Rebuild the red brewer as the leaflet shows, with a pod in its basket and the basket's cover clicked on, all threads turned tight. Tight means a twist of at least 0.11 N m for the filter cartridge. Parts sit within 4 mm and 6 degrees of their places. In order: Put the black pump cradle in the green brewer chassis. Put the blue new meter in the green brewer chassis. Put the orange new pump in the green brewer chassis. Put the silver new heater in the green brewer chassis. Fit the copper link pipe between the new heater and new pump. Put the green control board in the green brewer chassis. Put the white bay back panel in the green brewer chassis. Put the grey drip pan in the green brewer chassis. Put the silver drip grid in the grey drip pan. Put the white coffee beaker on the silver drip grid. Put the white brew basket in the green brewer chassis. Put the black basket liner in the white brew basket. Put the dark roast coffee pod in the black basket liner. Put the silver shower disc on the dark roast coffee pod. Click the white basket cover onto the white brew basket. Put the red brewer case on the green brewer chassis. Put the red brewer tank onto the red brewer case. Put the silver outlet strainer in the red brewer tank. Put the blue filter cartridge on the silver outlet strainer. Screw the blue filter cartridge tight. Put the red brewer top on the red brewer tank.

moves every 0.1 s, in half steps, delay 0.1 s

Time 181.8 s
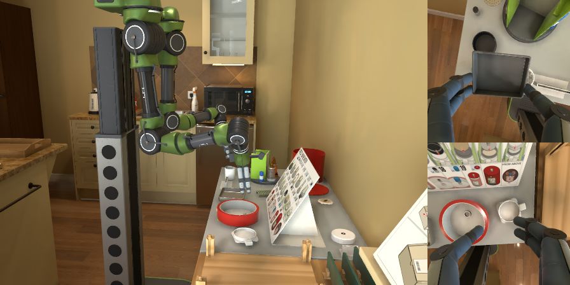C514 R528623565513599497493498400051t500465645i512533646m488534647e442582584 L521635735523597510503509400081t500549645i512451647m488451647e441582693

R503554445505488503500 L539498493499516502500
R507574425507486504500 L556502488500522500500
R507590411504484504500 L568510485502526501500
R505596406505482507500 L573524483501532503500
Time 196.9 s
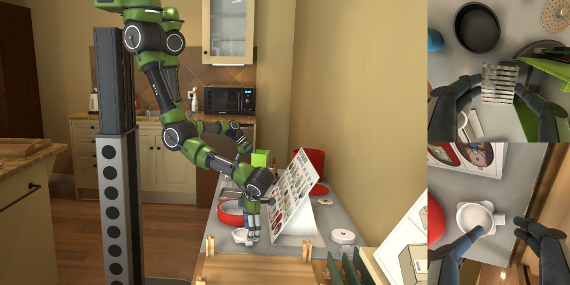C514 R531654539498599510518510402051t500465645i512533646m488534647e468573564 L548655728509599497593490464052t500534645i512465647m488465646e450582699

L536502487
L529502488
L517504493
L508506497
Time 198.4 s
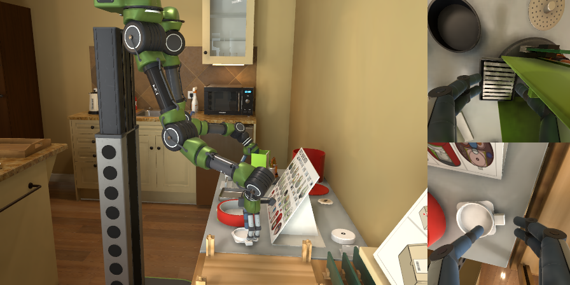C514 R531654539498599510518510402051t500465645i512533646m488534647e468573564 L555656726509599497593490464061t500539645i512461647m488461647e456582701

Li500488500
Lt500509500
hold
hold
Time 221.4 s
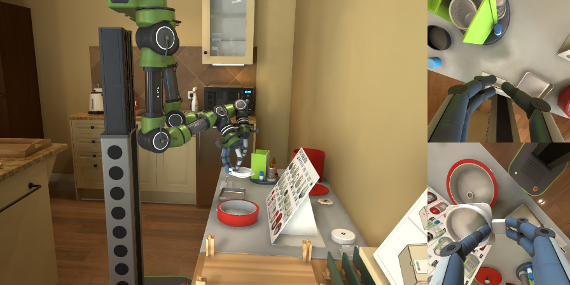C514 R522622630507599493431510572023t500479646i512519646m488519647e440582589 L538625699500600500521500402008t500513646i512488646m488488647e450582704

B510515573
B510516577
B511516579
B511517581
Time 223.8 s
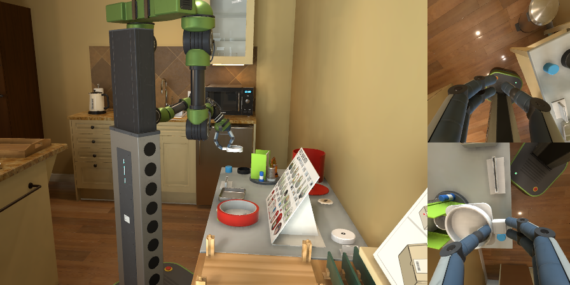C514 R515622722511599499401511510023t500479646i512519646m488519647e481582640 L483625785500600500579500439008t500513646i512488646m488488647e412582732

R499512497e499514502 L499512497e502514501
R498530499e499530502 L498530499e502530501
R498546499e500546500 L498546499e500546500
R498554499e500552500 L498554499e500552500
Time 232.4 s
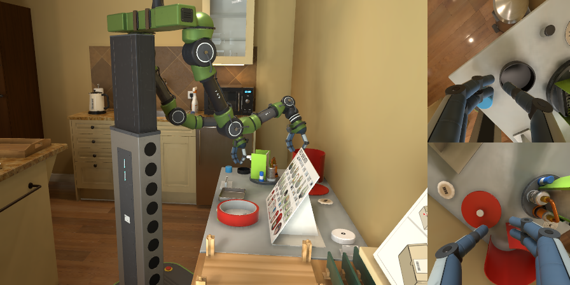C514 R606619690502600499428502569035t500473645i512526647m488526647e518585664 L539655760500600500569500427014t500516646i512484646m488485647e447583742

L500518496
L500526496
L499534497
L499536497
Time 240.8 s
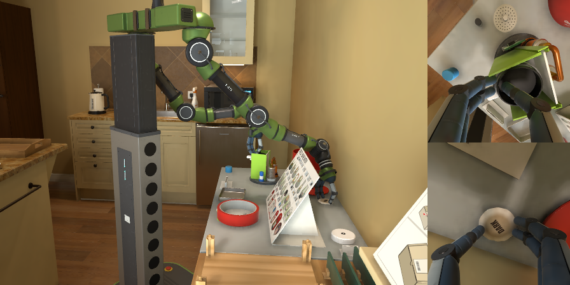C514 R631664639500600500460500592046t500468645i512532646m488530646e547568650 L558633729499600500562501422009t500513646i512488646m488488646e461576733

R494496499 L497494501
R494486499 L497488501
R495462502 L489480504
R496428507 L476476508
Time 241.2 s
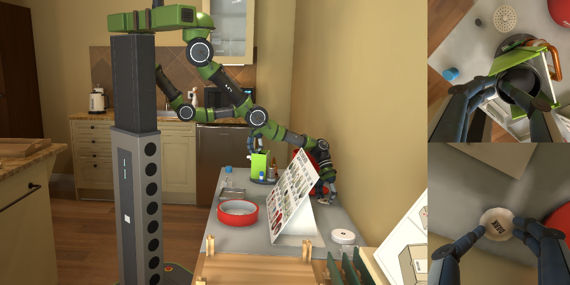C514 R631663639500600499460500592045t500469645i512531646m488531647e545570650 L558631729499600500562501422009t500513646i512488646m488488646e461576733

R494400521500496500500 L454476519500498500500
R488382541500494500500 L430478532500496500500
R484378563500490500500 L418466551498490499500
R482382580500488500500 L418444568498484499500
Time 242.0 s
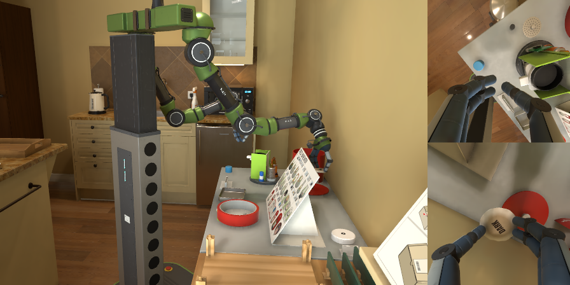C514 R626627660501600499451501587044t500469645i512531646m488530647e533578657 L538614749501600498575497434009t500513646i512488646m488488646e445585738

R456426604502482501500 L439458621497456496500
R448452608502482501500 L437476625497456496500
R439474608499482502500 L435490628498454495500
R429490605499482502500 L437496629498454495500
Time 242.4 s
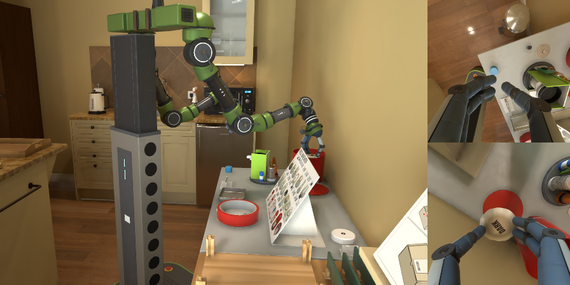C514 R619618677501600499442501581044t500469645i512531646m488530647e529580663 L529609769505600497589494455009t500513646i512488646m488488646e439587743

R421496603500482500500 L437498629499454493500
R409498600502482501500 L435500628499454493500
R400498595502482501500 L435500628501454494500
R393498592502482501500 L436500627501454494500
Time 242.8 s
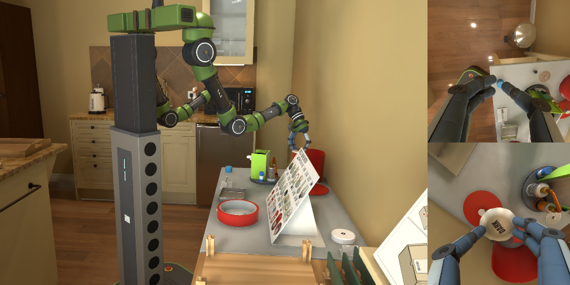C514 R605617694501600499434501575044t500469645i512531646m488530647e520583667 L519609791510599497598490481009t500513646i512488646m488488646e433588747

R387498586500482500500 L438498628501454494500
R382498582500482500500 L438498628501456494500
R380500578500482500500 L438498628501456494500
R377500574501482503500 L438498628504454493500
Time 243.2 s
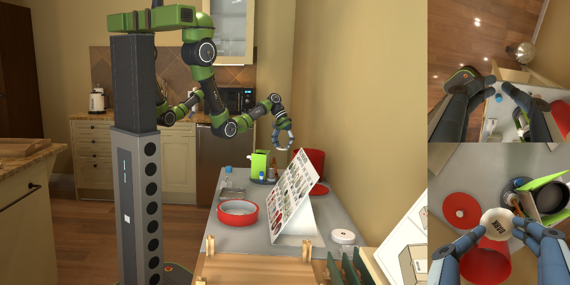C514 R586617709501600499426502568044t500469645i512531646m488530647e509587668 L509609813514599500599486507009t500513646i512488646m488488646e430587752

R379500571501484503500 L436500627504454493500
R384502565501486503500 L436500627504454493500
R402514551502488501500 L437498625503454495500
R433530535 L438498626504454496500
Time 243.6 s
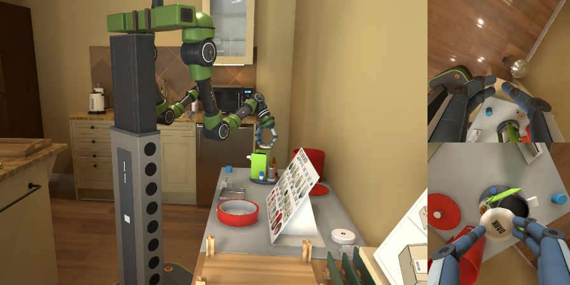C514 R567618720501600499421501561044t500469645i512531646m488530647e500589668 L498609835517598505593482532009t500513646i512488646m488488646e427586758

R461542519 L442498619504456496500
R483542507499498502500 L448498606506460496500
R494534499 L458498587504468496500
L467498564504476497500
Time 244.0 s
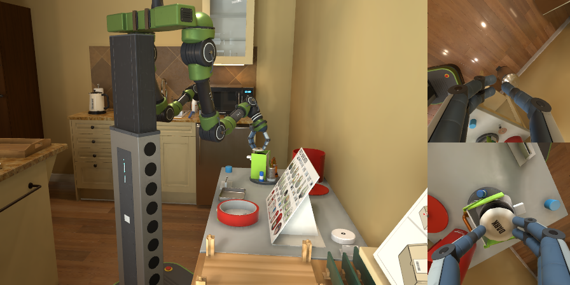C514 R562624723501600499419501559044t500469645i512531646m488530647e498590667 L490609854518598511582479553009t500513646i512488646m488488646e427583765

R499506497502500501500 L479498541504484497500
R499500497
hold
hold
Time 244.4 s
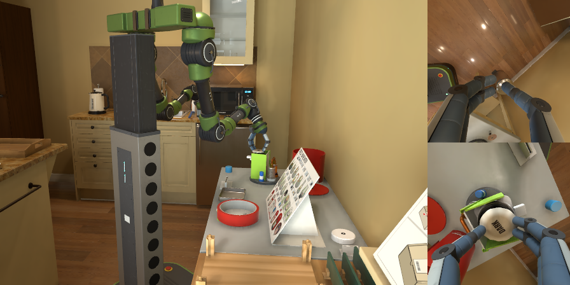C514 R562625723500600500419500559044t500469645i512531646m488530647e497590666 L487609859518598513578478558009t500513646i512488646m488488646e426582767

hold
hold
L499498497
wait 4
R502500496 L500496496
hold
hold
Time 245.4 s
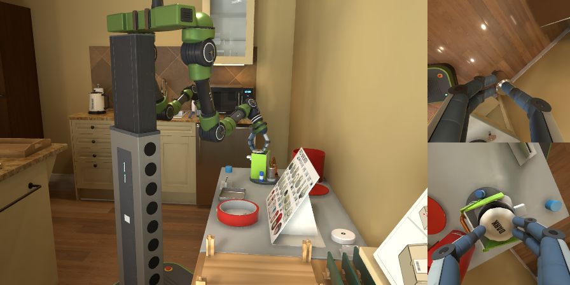C514 R562625723500600500419500559044t500469645i512531646m488530647e498590666 L487609859518597513578478558009t500513646i512488646m488488646e426582767

L500498496
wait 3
R502502496
R503506495
R503512495
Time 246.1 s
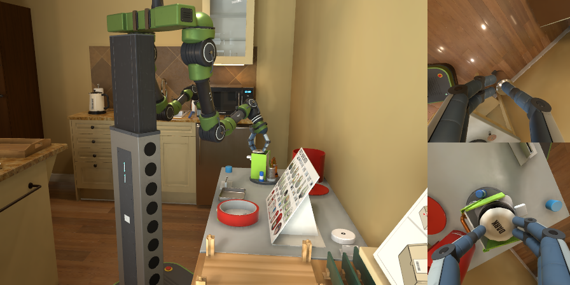C514 R563626723500600500419500559044t500469645i512531646m488530647e498590666 L487609859518597513578478558009t500513646i512488646m488488646e426582767

R502516496
R501516498
R501516498
hold
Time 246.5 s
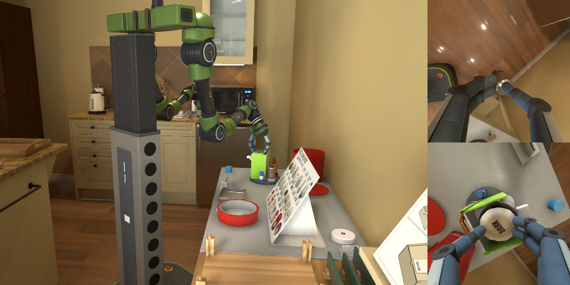C514 R563628722500600500419500559044t500469645i512531646m488530647e497590666 L487609859518597513578478558009t500513646i512488646m488488646e426582767

hold
hold
hold
R499498497t500506499i500497500m500495499 L495498511500496500500t500505500i500496500m500495500
R499496497t500501500i500499500m500498499 L486500527500490500500
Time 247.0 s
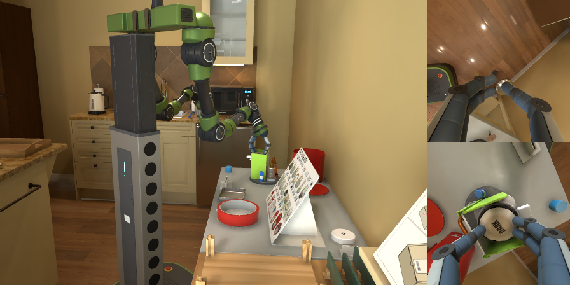C514 R563629722500600500420500559044t500469645i512531646m488530647e497591666 L487609859518597513578478558009t500513646i512488646m488488646e426582767

Rt500497500i500502500m500503499 L472510555501480498500t500504500m500496500
R499494497t500495501i500503500m500504500 L460524578504472497500
R498484499t500495500i500504500m500505500 L452546595504466496500
R500472500500498500500 L453566597504464496500
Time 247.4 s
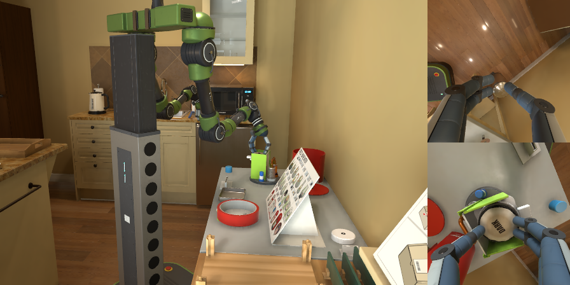C514 R563629722500600500419500559048t500467645i512532646m488532646e497591666 L484611867517597515573477565017t500518646i512484646m488483646e426581770

R506458505500496500500t500499500m500501500 L452584595506464496500
R517452515500492500500 L456590587505468498500
R542462541500484500500 L462578570505474498500
R565478567500474500500 L472560551504480500500
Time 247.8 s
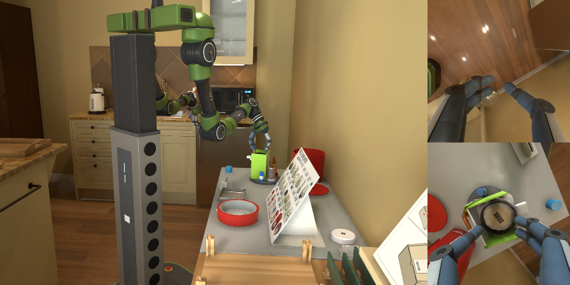C514 R564623724500600500418500558054t500464645i512535646m488535646e499590667 L476623883516597520558474578018t500518646i512484646m488483646e426576777

R585490588500464500500 L483536529
R592496596500458500500 L493516514503494499500
R590502593501454498500
R578512585503452499500
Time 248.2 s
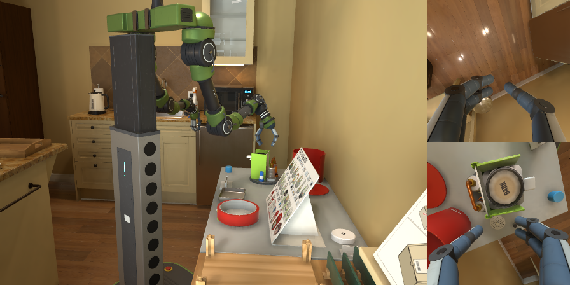C514 R576621737500600499409500542054t500464645i512535646m488535646e508584678 L473631891514596523551473582018t500518646i512484646m488483646e426573782

R560538567503450499500
R544570549503450499500
R527602531503450499500
R512624517504452497500
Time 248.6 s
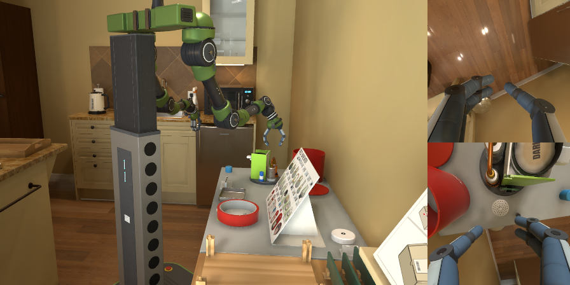C514 R589628750499600499401500512054t500464645i512535646m488535646e516578686 L473631891515596523550473582018t500518646i512484646m488483646e426573782

R495632502504452497500
R484630492503456499500
R481604488503464499500
R484576487503474499500
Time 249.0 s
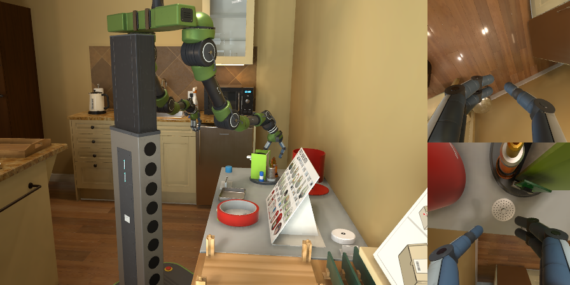C514 R589647752500600499401500488054t500464645i512535646m488535646e515579684 L473632891515596523550473582018t500518646i512484646m488483646e426573782

R489542490
hold
hold
hold
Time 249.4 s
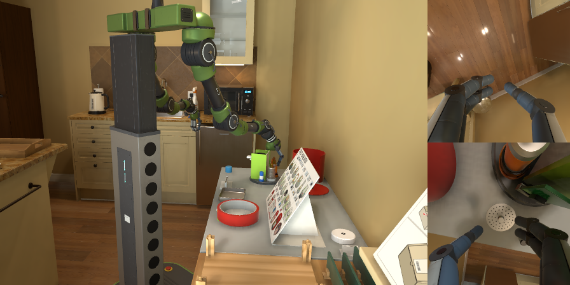C514 R587656751500600500403500477054t500464645i512535646m488535646e514580683 L473631891515596523550473582018t500518646i512484646m488483646e426573782

hold
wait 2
R499502497t500508500i500492500m500492500
R497504496t500512500i500488500m500488500
R497506496t500512500i500488500m500488500
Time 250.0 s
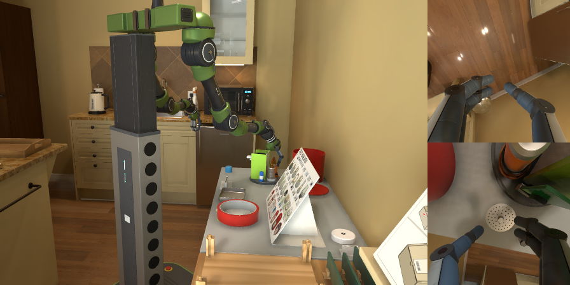C514 R587657750500600500403500477047t500468645i512532646m488532647e514580682 L473631891515596523550473582018t500518646i512484646m488483646e426573782

R497508496t500510500i500489500m500489500
R497512496499500502500t500508498i500494499m500494499
R496516498t500502500i500498500m500498500
R496524498t500507498i500495499m500495499
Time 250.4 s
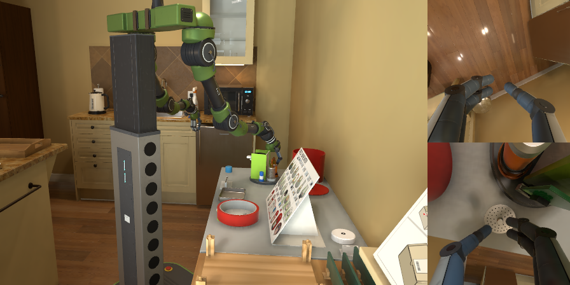C514 R586659750500600500403500477022t500481644i512520646m488520646e515580683 L473631891515596523550473582018t500518646i512484646m488483646e426573782

R497530496t500516494i500488496m500487496
R499532497t500502500i500498500m500498500
R499528497t500494502i500502501m500503501
Rt500490504
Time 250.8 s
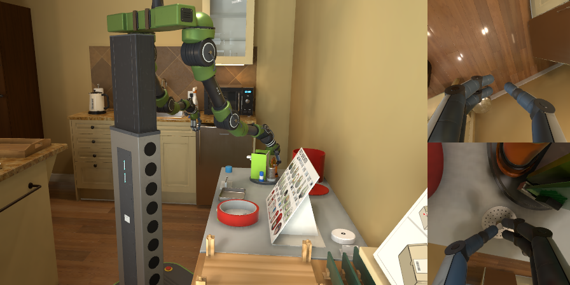C514 R586664750500600500403499477012t500486644i512515645m488515645e516579685 L473631891515596523550473582018t500518646i512484646m488483646e426573782

hold
hold
hold
Rt500504501i500496501m500496501
hold
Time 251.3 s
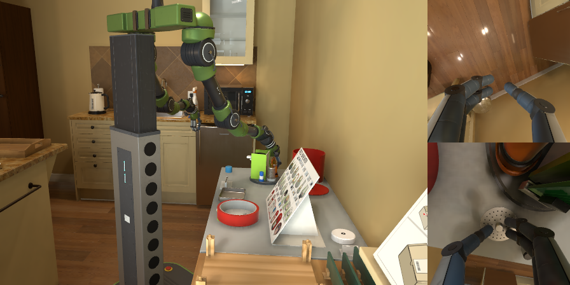C514 R586665750500600500403500477019t500482645i512517646m488518646e516578685 L473631891515596523550473582018t500518646i512484646m488483646e426573782

Rt500505500i500496500m500495500
Rt500506500i500494500m500494500
R498502495t500506500i500494500m500494500
Rt500505500m500494500
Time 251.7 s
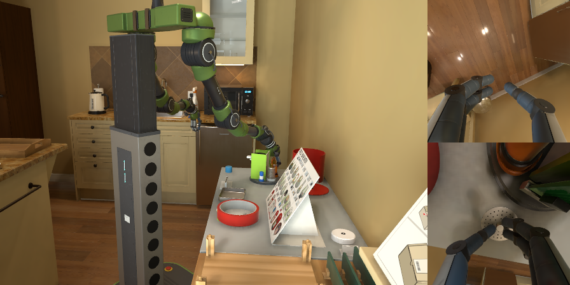C514 R586665751500600500403500477008t500487646i512512647m488512647e516578685 L473632891515596523550473582018t500518646i512484646m488483646e426573782

Rt500500499i500499500m500494500
Rt500502499i500498499m500498499
Rt500506498i500495498m500497498
Rt500510497i500494498m500496498
Rt500511496i500492497m500494498
Rt500509496
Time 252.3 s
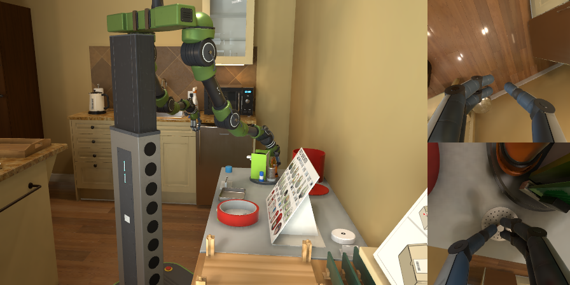C514 R586665750500600500403500477002t500490645i512510647m488508647e516578685 L473632891515596523550473582018t500518646i512484646m488483646e426573782

R497496496m500494497
R497488496
R499466497
R501434498
R499406497
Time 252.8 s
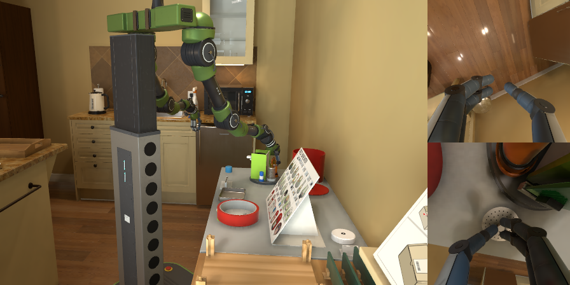C514 R586661750500600500403500477002t500490645i512510647m488508646e515580683 L473632891515596523550473582018t500518646i512484646m488483646e426573782

R499382497
R496372494
R495366493500498500500
R485370481500496500500
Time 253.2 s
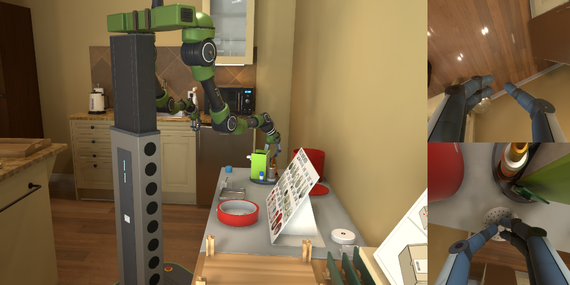C514 R586643750500600500403500477002t500490645i512510647m488508646e512582681 L473631891515596523550473582018t500518646i512484646m488483646e426573782

R472376463499492502500
R456392442499490502500
R437416421499486502500
R424444407499482502500
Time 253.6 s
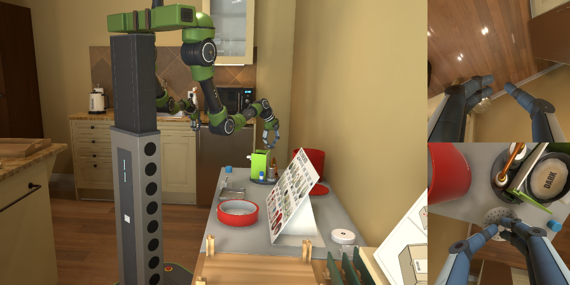C514 R580622743500600500404500472002t500490645i512510647m488508646e507586674 L473632891515596523550473582018t500518646i512484646m488483646e426573782

R416472399499480502500
R423490405499482502500
R434502417499484502500
R452516440
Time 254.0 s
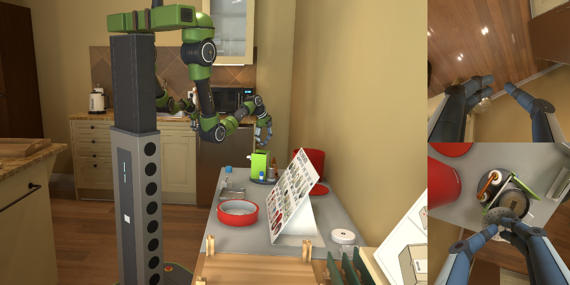C514 R567618727500600500408500462002t500490645i512510647m488508646e495592660 L472631890515596523550473582018t500518646i512484646m488483646e426573782

R472532463500494500500
R488542480
R496542491
R498532495
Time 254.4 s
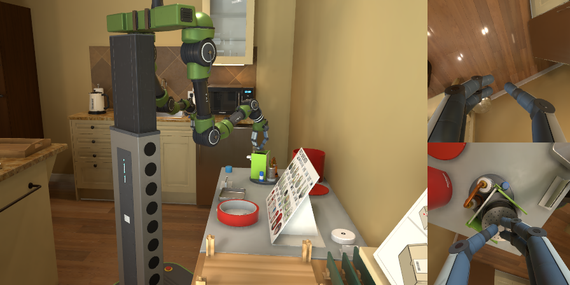C514 R563623723500600500409500459002t500490645i512510647m488508646e491593655 L473631891515596523550473582018t500518646i512484646m488483646e426573782

R499518497
hold
hold
hold
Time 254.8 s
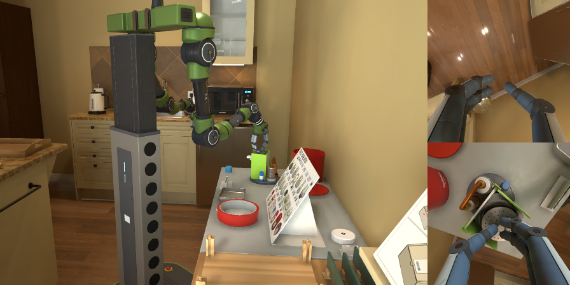C514 R563627723500600500409500459002t500490645i512510647m488508646e490593654 L473631891515596523550473582018t500518646i512484646m488483646e426573782

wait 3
R501500498499500502500
R504502497498500504500
R505506498
R505510498498500504500
R503516499
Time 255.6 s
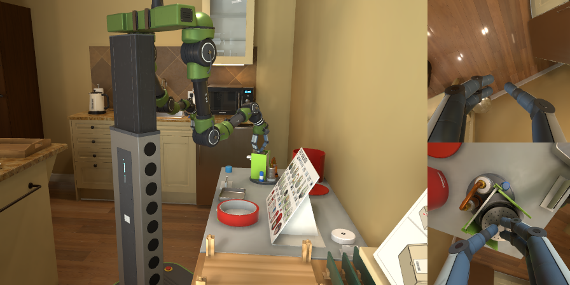C514 R564627723499600499409499460002t500490645i512510647m488508646e491593655 L473631891515596523550473582018t500518646i512484646m488483646e426573782

R501520498
R499518497
R499516497
hold
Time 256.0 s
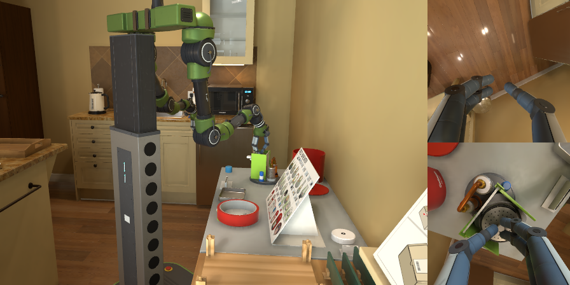C514 R564630723498600499409497459002t500490645i512510647m488508646e491593655 L473631891515596523550473582018t500518646i512484646m488483646e426573782

hold
hold
R499498497 L494484486499502502500
Rt500505498i500495498m500497499 L487468473496508503500
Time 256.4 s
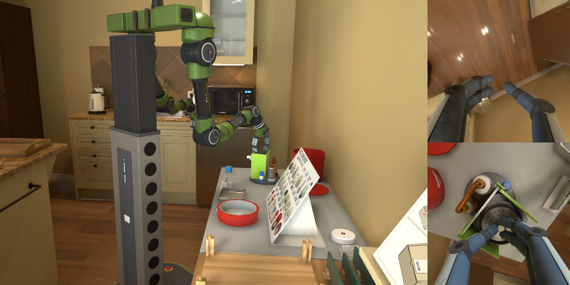C514 R564631723498600499409497459001t500491645i512510647m488508646e491593655 L473631891515596523550473582018t500518646i512484646m488483646e426573782

R499496497t500499500i500500499m500502500 L474442449496514504500
R499494497t500494500i500504499m500506500 L464424430493520505500
R499484497i500504499m500506500 L457414413492524507500
R500468496t500495500i500504500m500506500 L450416403489528508500
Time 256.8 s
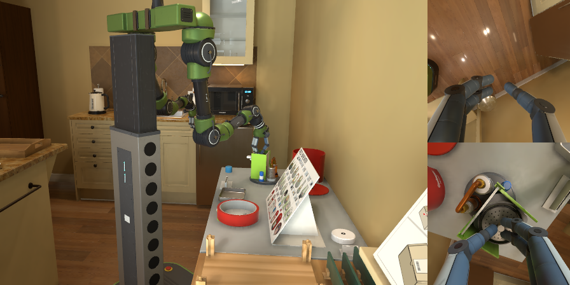C514 R564631723498600499409497459005t500488645i512511646m488510646e491593655 L469624884514597520556475579018t500518646i512484646m488483646e424577777

R499438493m500503501 L446436394488532510500
R500410487500504500500t500499500i500501500m500501500 L444456389487534512500
R500386469500512500500 L442476385487534512500
R502378447500522500500 L441488383487536512500
